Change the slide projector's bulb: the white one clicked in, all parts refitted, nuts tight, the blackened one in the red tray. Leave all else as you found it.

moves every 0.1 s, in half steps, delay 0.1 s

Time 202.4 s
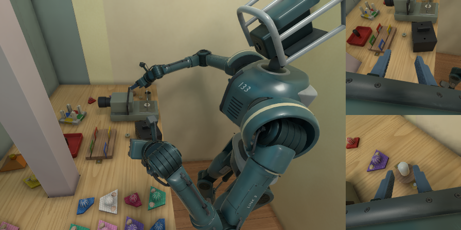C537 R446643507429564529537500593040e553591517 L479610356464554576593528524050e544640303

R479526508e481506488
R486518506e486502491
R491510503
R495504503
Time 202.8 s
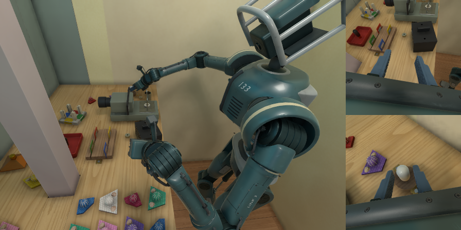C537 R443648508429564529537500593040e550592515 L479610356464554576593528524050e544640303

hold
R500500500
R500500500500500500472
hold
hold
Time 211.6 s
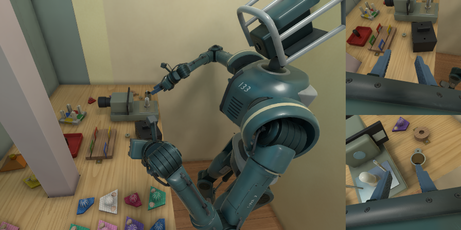C537 R481633483430569518525500597056e572584525 L479610356464554576593528524050e544640303

R487530529499512497500
R490518512501506498500
R495508503
hold
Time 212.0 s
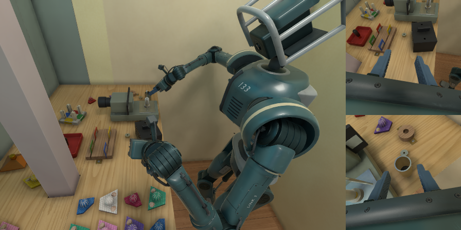C537 R479638489434571524534500594056e570586524 L479610356464554576593528524050e544640303

hold
hold
R496504501
R491512501
R484522503
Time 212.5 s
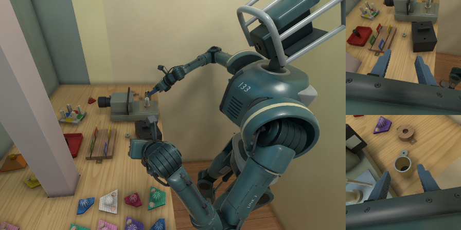C537 R478639489434571524533500594056e569586524 L479610356464554576593528524050e544640303

R479528508
R479528508
R481524507
R486516504
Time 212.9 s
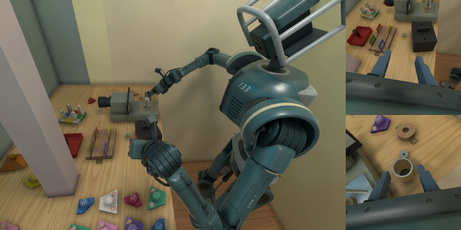C537 R474645490434571524534500594056e566589522 L479610356464554576593528524050e544640303

R491510503
hold
hold
R500500500500498500478
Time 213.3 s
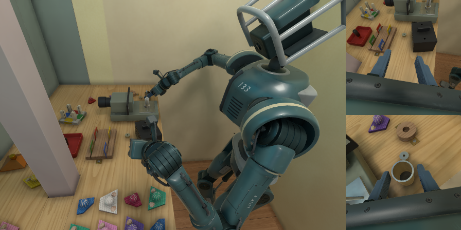C537 R472647491434571524533500594056e565589522 L479610356464554576593528524050e544640303

hold
hold
hold
hold
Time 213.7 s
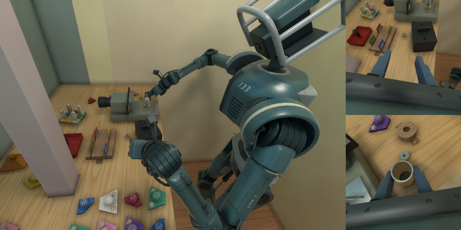C537 R472647491433571523533500595039e566589522 L479610356464554576593528524050e544640303

hold
R500500500500502500494
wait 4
R500490500500498500500
R501474498
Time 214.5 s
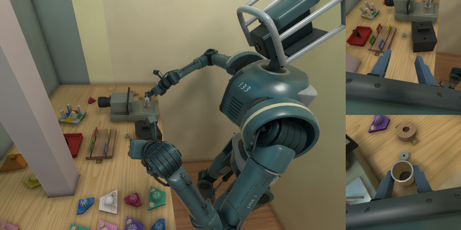C537 R472647491434571524533500594039e566589522 L479610356464554576593528524050e544640303

R501450496500494500500e510474507
R500428492501488498500
R500408485501484498500
R501398475500478500500
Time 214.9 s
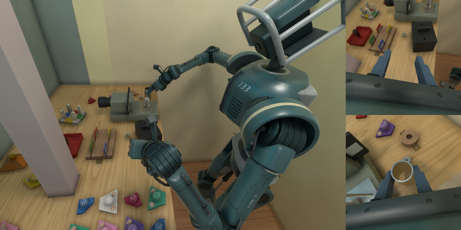C537 R472634489433571519527500596039e568583524 L479610356464554576593528524050e544640303

R504400459500474500500
R505406443500472500500
R505422422501472498500
R505442409500472500500
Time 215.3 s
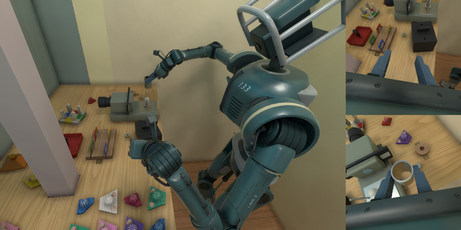C537 R473613479430571506508500600039e567578524 L479610356464554576593528524050e544640303

R505472409500476500500
R504504420500482500500
R502546440500484500500e474512490
R501580465500486500500e491520495
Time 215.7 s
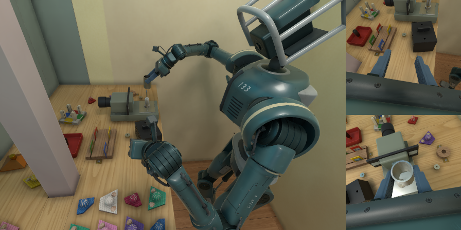C537 R474609461430571494491499600039e559579521 L479610356464554576593528524050e544640303

R501586484
R501578496
R500556500500498500500
R500536500
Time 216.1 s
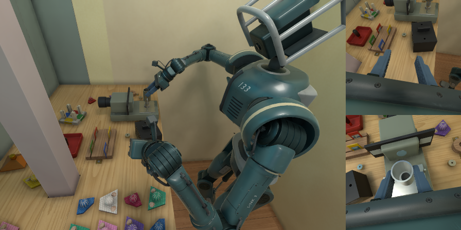C537 R474627457431571491486500599039e559584521 L479610356464554576593528524050e544640303

R500516500
hold
hold
hold
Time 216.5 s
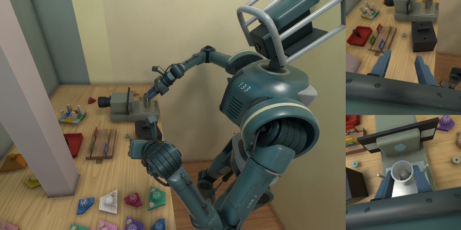C537 R474630457431571490486500599039e559585520 L479610356464554576593528524050e544640303

R499502502500502500500
R499504502498502499500
R499508502
R499510502
R500510500
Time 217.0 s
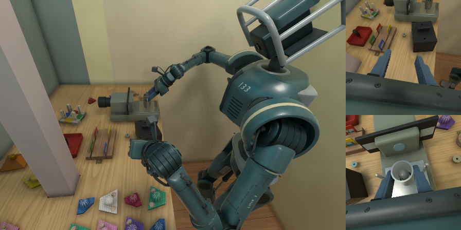C537 R474632458431572490487500599039e559585520 L479610356464554576593528524050e544640303

R500510500
R500510500
R500510500
R500506500
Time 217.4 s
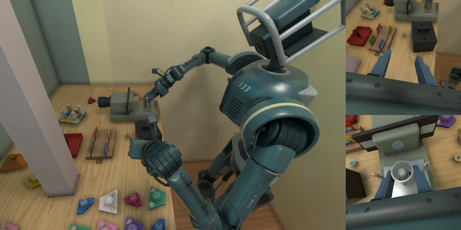C537 R474634458431572490487501599039e559586520 L479610356464554576593528524050e544640303

R500504500
hold
hold
R500502500500500500510
hold
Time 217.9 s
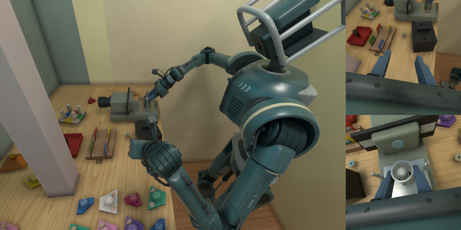C537 R474634458431571490487500599039e559586520 L479610356464554576593528524050e544640303

hold
hold
R503496499
R508490500
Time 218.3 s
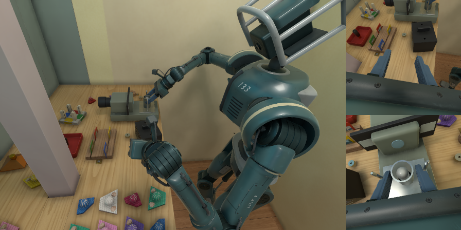C537 R474634458431571490487500599049e559586520 L479610356464554576593528524050e544640303

R519478500
R528464496
R534460479500496500500
R534466450500492500500
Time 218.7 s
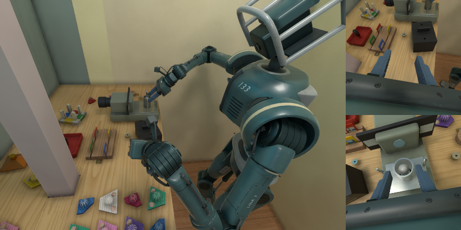C537 R479629457431571490486500599049e562584522 L479610356464554576593528524050e544640303

R530474423500490500484
R525484407500486500500
R520490402500484500500
R519494399500484500500
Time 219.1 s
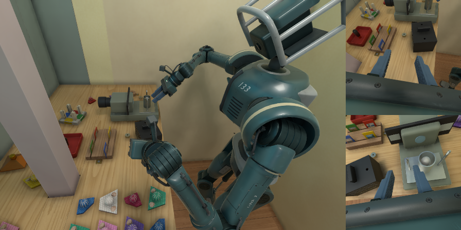C537 R485624440432571484477500597033e550585516 L479610356464554576593528524050e544640303

R517498398500484500500e422506447
R512504399500484500500
R508508408500486500500
R503510421500490500500
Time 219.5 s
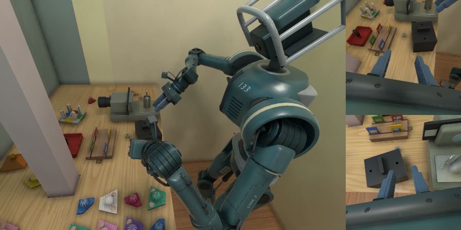C537 R488624418434571476466500594033e534587503 L479610356464554576593528524050e544640303

R501512444500494500500
R496514467
R494510486
hold
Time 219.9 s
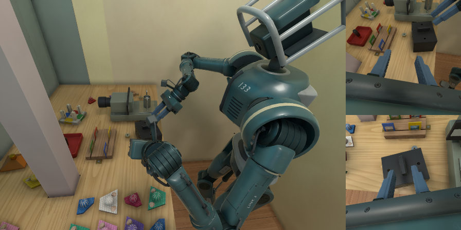C537 R488626408435571474462500593033e528589496 L479610356464554576593528524050e544640303

hold
R500500500
hold
R498504499500498500500
R494508498500496500500
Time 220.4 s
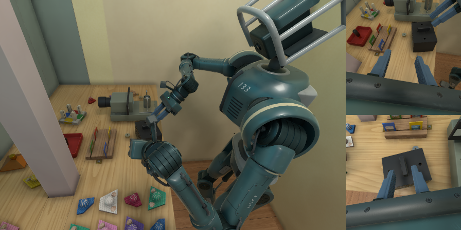C537 R488627407435571473462500592033e528590496 L479610356464554576593528524050e544640303

R487518496
R480530492500496500500
R478534489
R480528492
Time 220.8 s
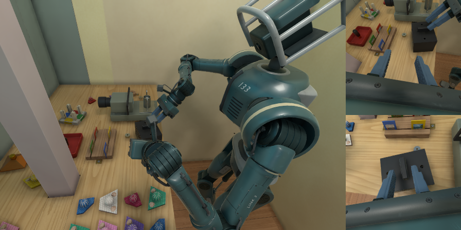C537 R484632406436571472459500591033e528592495 L479610356464554576593528524050e544640303

R483520493
R489516495
R493508496
R496502499
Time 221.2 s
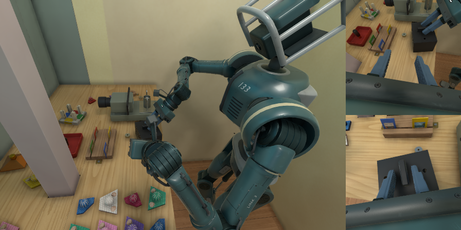C537 R481636404436571472459500591033e528594494 L479610356464554576593528524050e544640303

hold
hold
R500500500500500500473
hold
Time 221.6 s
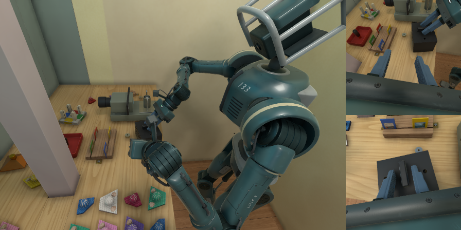C537 R481636405436571471459500591031e528594494 L479610356464554576593528524050e544640303

hold
hold
hold
hold
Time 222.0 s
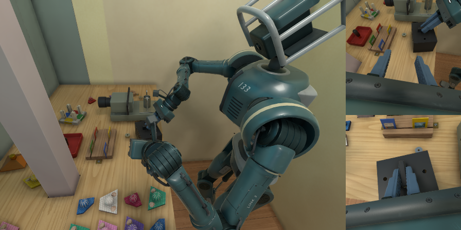C537 R481636405436571471459500591013e528594494 L479610356464554576593528524050e544640303

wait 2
R500490500
R502474501
R501446503500502500500
R500424506500506500500
R497406516500508500500
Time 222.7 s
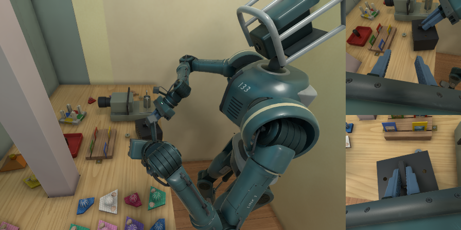C537 R481628405436571472460500592013e526588494 L479610356464554576593528524050e544640303

R498398527500510500500
R495400542500512500500
R492410558500514500500
R489430576500514500500
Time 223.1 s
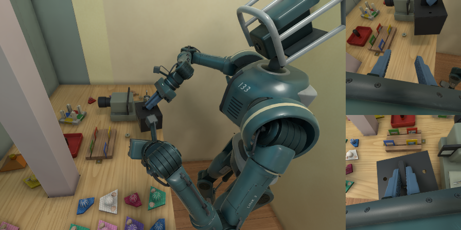C537 R480607412434572478468500595013e529576498 L479610356464554576593528524050e544640303

R487450590500512500500
R486470600500512500500
R485486608500514500500
R484500612500512500500
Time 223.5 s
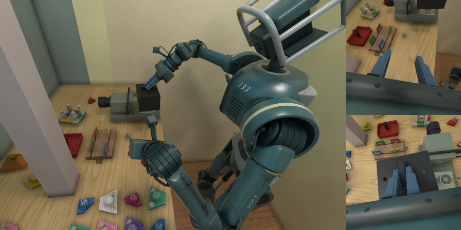C537 R477597432432572484477500597013e541574511 L479610356464554576593528524050e544640303

R485508608500510500500
R488514593500508500500
R490524572500506500500
R493542542500504500500
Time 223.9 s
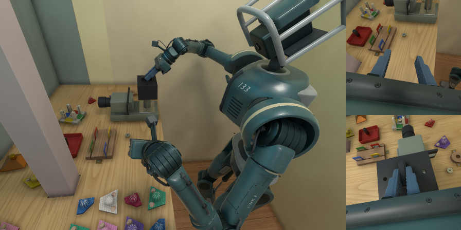C537 R474599454431572489484500599013e556577519 L479610356464554576593528524050e544640303

R497556516
R499568502
R499572497
R501556498e506514502
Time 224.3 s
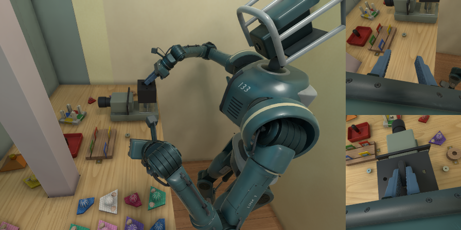C537 R473612458431572489485500599013e558582520 L479610356464554576593528524050e544640303

R500536500e504504501
R500516500
hold
hold
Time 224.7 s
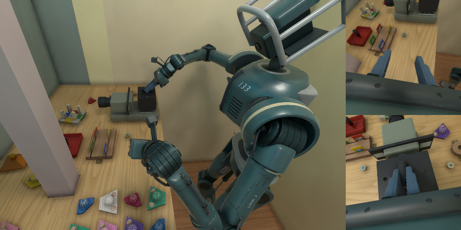C537 R473619457431572489485501599013e559583520 L479610356464554576593528524050e544640303

hold
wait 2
R502500501501502503500
R504504501
R504508501
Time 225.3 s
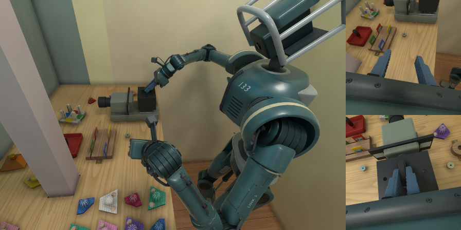C537 R474619457430571490486500599013e559583521 L479610356464554576593528524050e544640303

R502510501
R500512500
R500512500
R500510500
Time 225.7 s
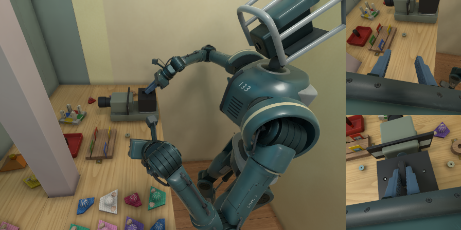C537 R474622458430571490486500599013e559584521 L479610356464554576593528524050e544640303

R500508500
R500506500
R500504500
R500502500
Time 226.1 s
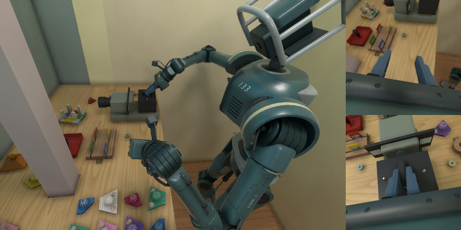C537 R474623458430571490486500599013e559585521 L479610356464554576593528524050e544640303

hold
hold
R500500500500500500510
R500500500500500500509
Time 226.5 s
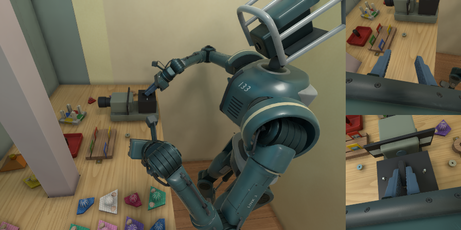C537 R474624458430571490486500599014e559585520 L479610356464554576593528524050e544640303

hold
hold
R504496501
R512488502
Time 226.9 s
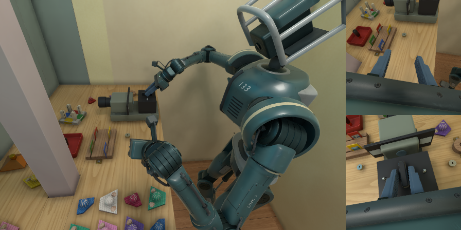C537 R474623458430571490486500599022e560584521 L479610356464554576593528524050e544640303

R515474500501500498500
R515456498501500496500
R509446486500502492500
R502444467500502485500
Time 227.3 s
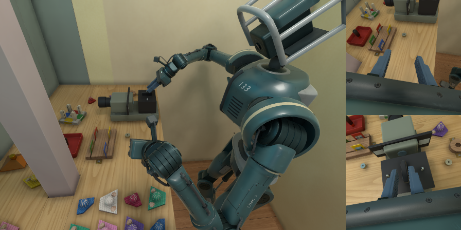C537 R477615457433573491487500599022e559581521 L480610356464554576593528524050e544640303

R488460444500502481512
R473484425501502477500
R464510413503504471500
R461528410504506468500
